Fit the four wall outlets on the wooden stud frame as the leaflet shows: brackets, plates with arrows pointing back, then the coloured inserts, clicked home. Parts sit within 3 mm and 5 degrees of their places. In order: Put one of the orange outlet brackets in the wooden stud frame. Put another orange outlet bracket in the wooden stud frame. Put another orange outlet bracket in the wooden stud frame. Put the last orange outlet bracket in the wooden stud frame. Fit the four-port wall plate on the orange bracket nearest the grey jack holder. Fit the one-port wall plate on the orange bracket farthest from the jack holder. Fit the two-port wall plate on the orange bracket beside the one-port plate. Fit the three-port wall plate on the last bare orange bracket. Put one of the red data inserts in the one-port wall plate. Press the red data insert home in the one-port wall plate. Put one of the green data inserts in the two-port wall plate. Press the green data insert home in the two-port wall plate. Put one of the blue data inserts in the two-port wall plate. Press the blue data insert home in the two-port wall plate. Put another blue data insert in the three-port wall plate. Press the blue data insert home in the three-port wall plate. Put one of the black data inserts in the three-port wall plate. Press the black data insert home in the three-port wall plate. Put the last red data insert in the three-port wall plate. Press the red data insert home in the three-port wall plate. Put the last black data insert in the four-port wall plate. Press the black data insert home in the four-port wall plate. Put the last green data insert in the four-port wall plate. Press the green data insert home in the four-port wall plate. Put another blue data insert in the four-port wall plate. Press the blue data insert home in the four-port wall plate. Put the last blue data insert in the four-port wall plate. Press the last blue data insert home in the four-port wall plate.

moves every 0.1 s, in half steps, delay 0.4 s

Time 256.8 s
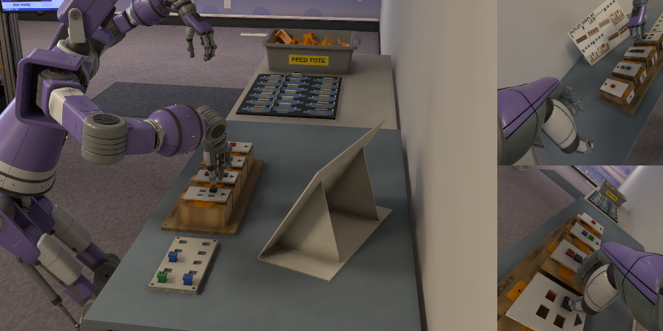C523 R477682662501600500518500598026t515526624i524568625m506568625r490541566e422625588 L459630797500600500419500559048t515485625i524422625m506421625r490460567e378617828

Rt500499501
hold
hold
R499498489
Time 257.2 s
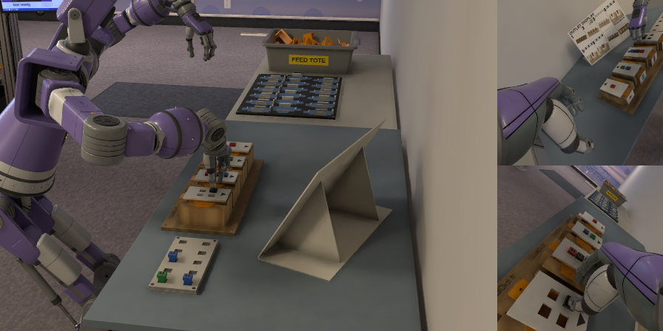C523 R477684662501600500518500598027t515526624i524568625m506568625r490541566e422626588 L459630797500600500419500559048t515485625i524422625m506421625r490460567e378617828

R496484479t499499500
R495470473
R494466478e483482489
R497478485e491482493
Rt500501500e497492498
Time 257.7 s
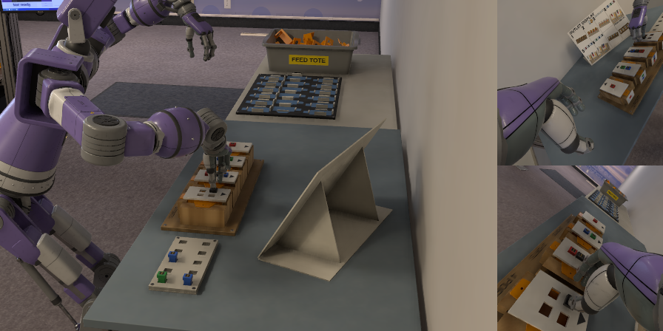C523 R477683661501600499518500598027t515526625i524568625m506568625r490541566e421626588 L459630797500600500419500559048t515485625i524422625m506421625r490460567e378617828

hold
hold
R504512521499500502500
R507522536
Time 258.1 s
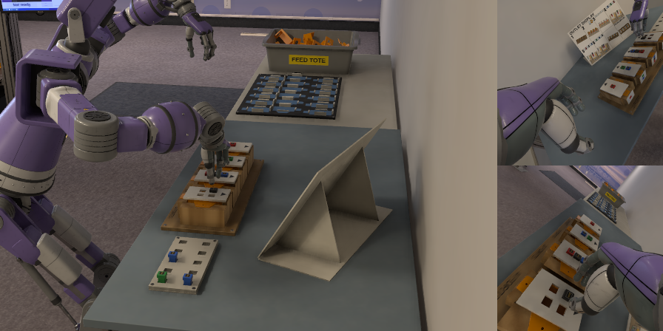C523 R476678657501600500518500598027t514525624i524568625m506568625r490541566e418623586 L459630797500600500419500559048t515485625i524422625m506421625r490460567e378616828

R507524531
R503520512
R499516502
R498514499
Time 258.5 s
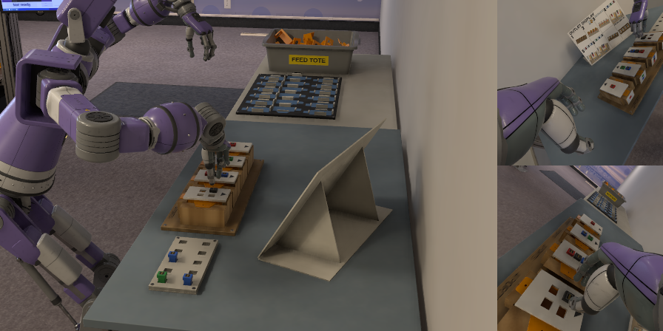C523 R476680659500600500518500598027t515526624i524568625m506568625r490541566e419623586 L459630797500600500419500559048t515485625i524422625m506421625r490460567e378616828

R500516500
R500516500
R500518500
hold
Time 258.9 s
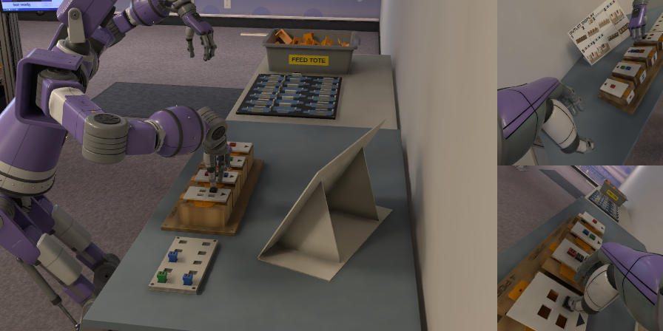C523 R477684662500600500518500598027t515526624i524568625m506568625r490541566e422625588 L459630797500600500419500559048t515485625i524422625m506421625r490460567e378616828

R500518497
R500518497502498501500
hold
hold
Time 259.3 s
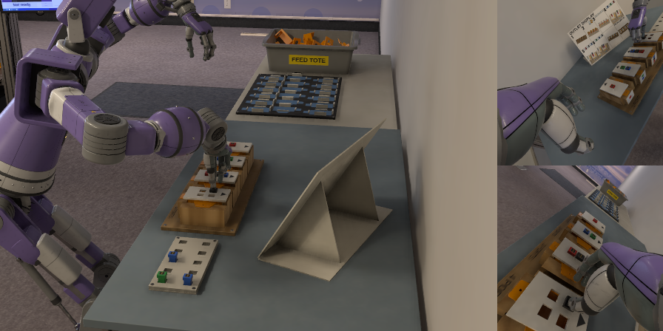C523 R477684662501600499518501598027t515525624i524568625m506568625r490541566e422625588 L459630797500600500419500559048t515485625i524422625m506421625r490460567e378616828

R496502489
R495486481
R495470473
R496462476
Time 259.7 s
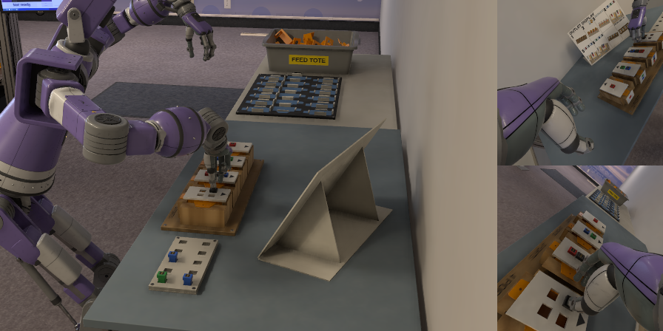C523 R477684662500600499518501598027t516526624i524568625m506568625r490541566e423625589 L459630797500600500419500559048t515485625i524422625m506421625r490460567e378616828

R497476485
hold
hold
R504510518
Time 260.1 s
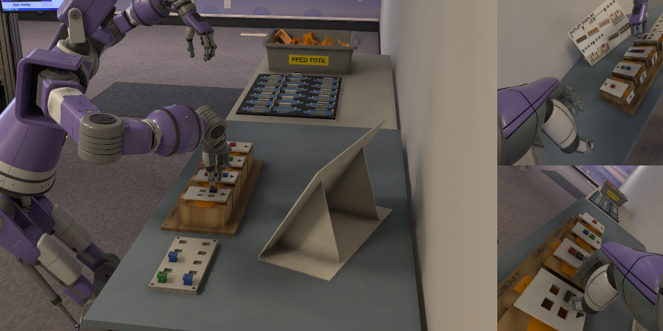C523 R476680658500600499518501598026t515526624i524568625m506568625r490541566e420625587 L459630797500600500419500559048t515485625i524422625m506421625r490460567e378617828

R506520535
R504524531
R501520511
R500518500
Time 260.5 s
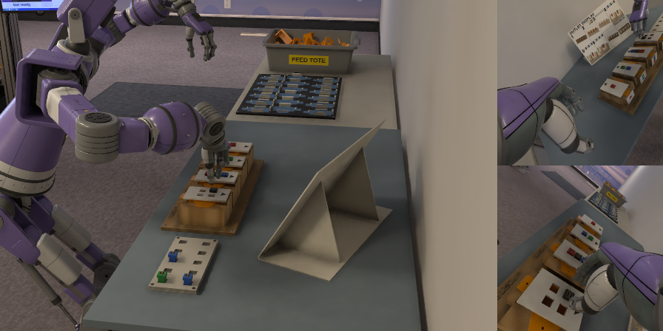C523 R476678657500600500518500598026t515526624i524568625m506568625r490541566e418624586 L459630797500600500419500559048t515485625i524422625m506421625r490460567e378617828

R500516500
R500516500
R500516500e502500501
R498518499e500500500
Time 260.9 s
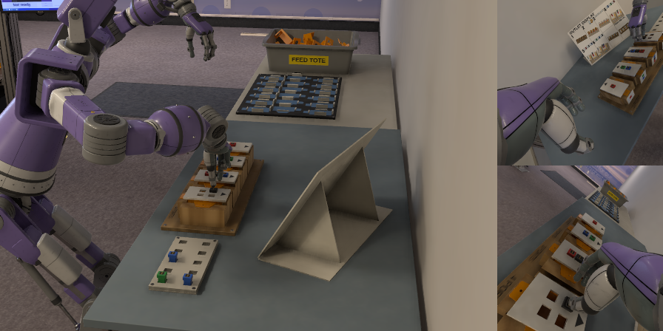C523 R477683662500600500518500598026t515526624i524568625m506568625r490541566e422625588 L459630797500600500419500559048t515485625i524422625m506421625r490460567e378617828

hold
R498518499502500501500
hold
R500514497
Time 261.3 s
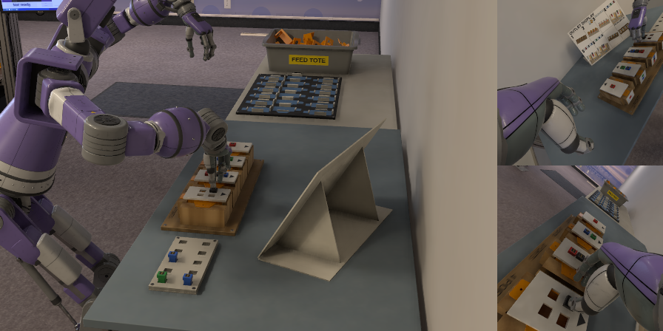C523 R477684662500600499518501598027t515526624i524568625m506568625r490541566e422626588 L459630797500600500419500559048t515485625i524422625m506421625r490460567e378616828

R496502489
R495486481
R494470475
R496462476
R497474485
hold
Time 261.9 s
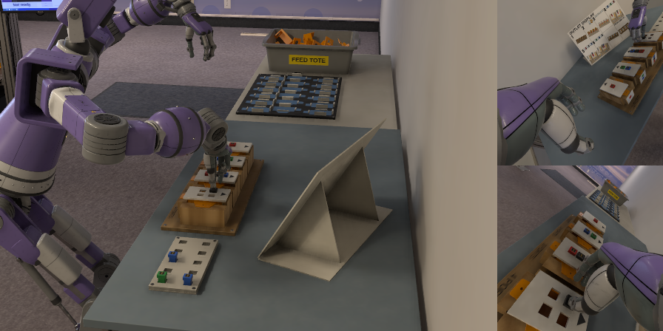C523 R477684661500600499518501598025t515527624i524568625m506568625r490541566e422625588 L459630797500600500419500559048t515485625i524422625m506421625r490460567e378616828

hold
hold
R487504455
R474508411503500500500
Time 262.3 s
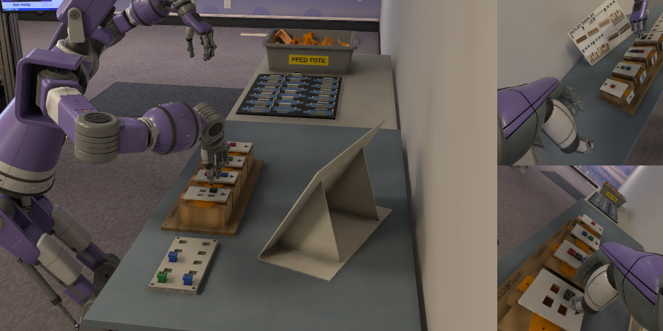C523 R475678657500600500518500598026t515526624i524568625m506568625r490541566e418624586 L459630797500600500419500559048t515485625i524422625m506421625r490460567e378616828

R465512383506500499500
R465512386
R466510387503500500500
R468510388503500500500
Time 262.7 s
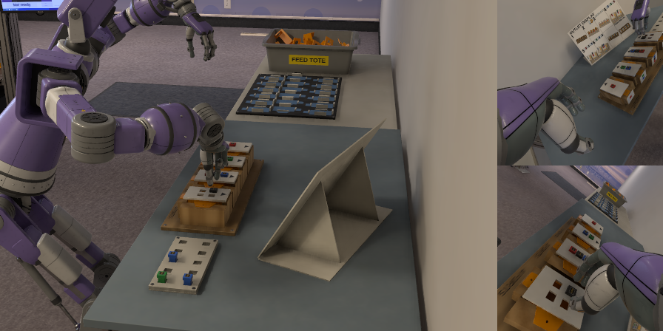C523 R474679651500600500518500598026t515526624i524568625m506568625r490541566e416623585 L459630797500600500419500559048t515485625i524422625m506421625r490460567e378616828

R466512384504500501500
R466512387504500501500
R467510390503500500500
R468510388503500500500
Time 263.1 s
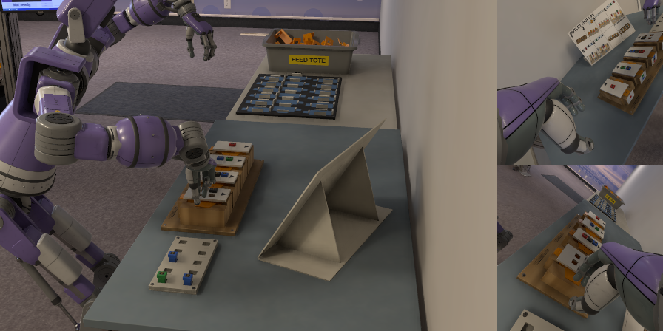C523 R467681628501600503518496598026t515526624i524568625m506568625r490541566e400621578 L459630797500600500419500559048t515485625i524422625m506421625r490460567e378616828

R466512387
R466512387503498500500
R466512387503498500500
R469514394503500500500
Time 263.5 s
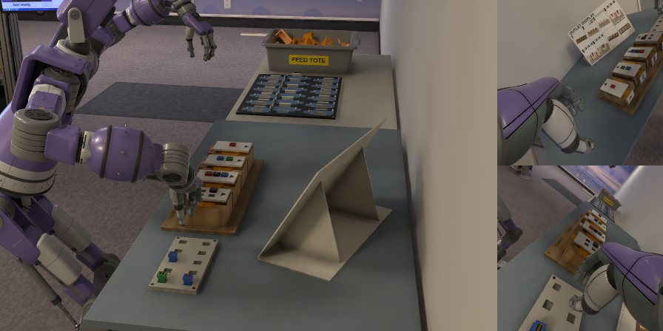C523 R460683605502600507518493598026t515526624i524568625m506568625r490541566e389618576 L459630797500600500419500559048t515485625i524422625m506421625r490460567e378616828

R474528416
R485540448502500501500
R493532474
hold
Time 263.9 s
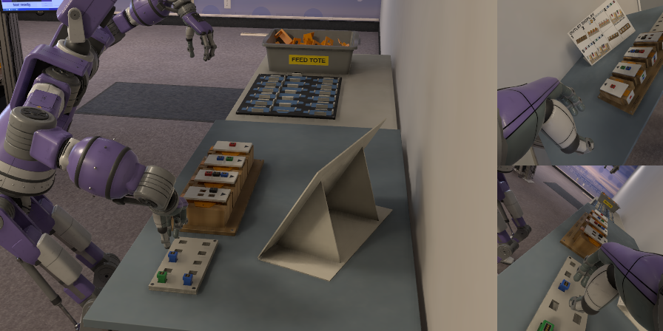C523 R453685582502600510517490598026t515526624i524568625m506568625r490541566e386618576 L459630797500600500419500559048t515485625i524422625m506421625r490460567e378616828

R500502500497500500500
hold
hold
R502518504
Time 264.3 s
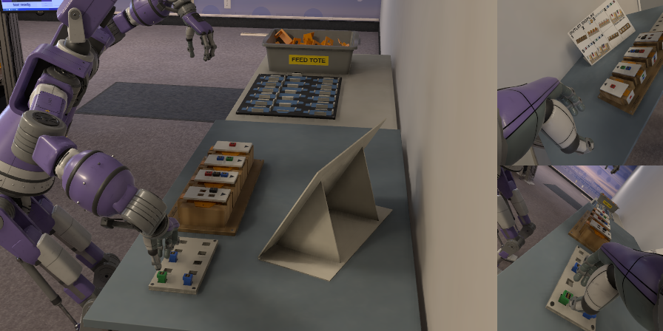C523 R450691572502599511517489598026t515526624i524568625m506568625r490541566e390620576 L459630797500600500419500559048t515485625i524422625m506421625r490460567e378616828

R502536507500498500500
R502546507
R503540505t500501500i500498500m500498500
R502530504t501504499i500499500m500498499
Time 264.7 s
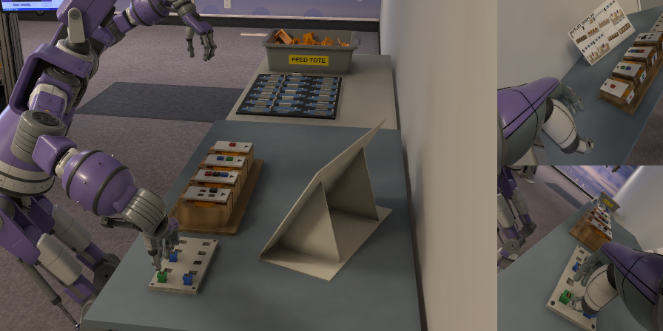C523 R450691572502599510517490598026t515526624i524568625m506568625r490541566e390620576 L459630797500600500419500559048t515485625i524422625m506421625r490460567e378616828

R500518503t500501500i500499500m500498500
R499508502t500503500m500499500
Rt501506498i500497499m500497499r500500498
Rt500499500i500499500m500501500r500500501
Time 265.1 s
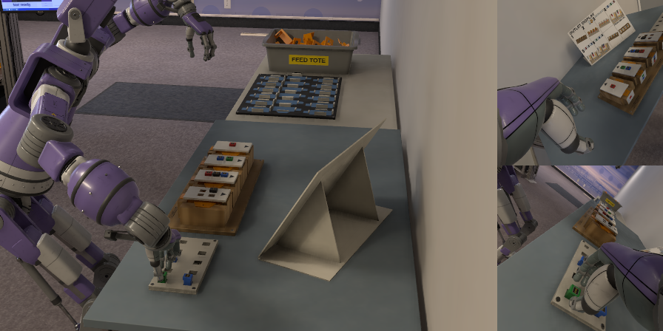C523 R451699574502599510516490598025t515527624i524567625m506567625r490541566e393623577 L459630797500600500419500559048t515485625i524422625m506421625r490460567e378616828

Rt500500501i500499500m500498500
Rt500500501i500497501m500497501
Rt500503500m500496500
Rt500505500i500496500m500495500
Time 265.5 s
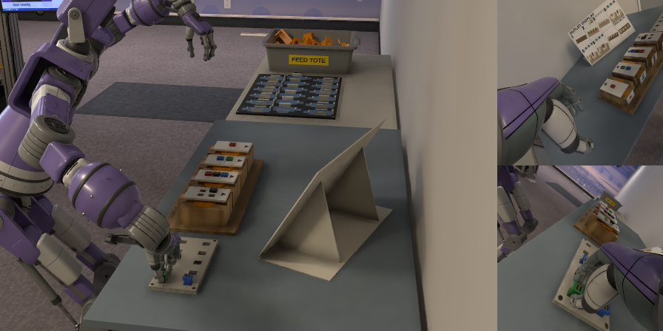C523 R450701574502599510516490598018t515532623i524565625m506564625r490541565e394623577 L459630797500600500419500559048t515485625i524422625m506421625r490460567e378616828

Ri500494500m500495500
Rt500499500i500494500m500500499
Rt500504498i499498499m500499499r500500499
Rt501510497i499498498m500497498r500500497
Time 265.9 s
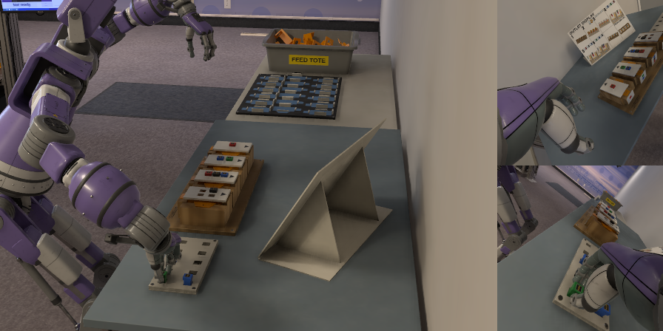C523 R450701574502599510516490598016t515531624i524562626m506562625r490541566e394623577 L459630797500600500419500559048t515485625i524422625m506421625r490460567e378616828

R500500500t502515496i499498498m500495498
R500490500t501513496i499496498r500500497
R500478500t501511497i499494498r500500497
R500462500m499494498r500500497
